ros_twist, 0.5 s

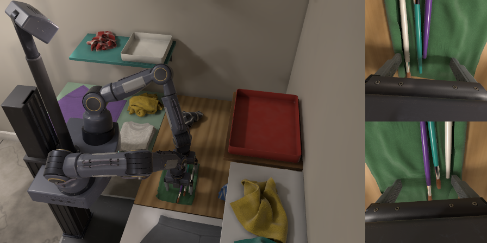R 482 -3 768, 3 0 -100, 100 -6 3, 106. L 489 124 771, 5 0 -100, -100 6 -5, 104. Base. Camera 681 -927 2154, -13 70 -70, 99 16 -2

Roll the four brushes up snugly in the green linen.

right_twist: {linear: {x: 0.005, y: 0.001, z: 0.028}, angular: {x: 0.00, y: -0.03, z: 0.00}}
right_gripper: {position: 0.107}
left_twist: {linear: {x: 0.007, y: 0.001, z: 0.029}, angular: {x: 0.00, y: 0.00, z: 0.00}}
left_gripper: {position: 0.105}
cmd_vel: {linear: {x: 0.000, y: 0.000}, angular: {z: 0.000}}
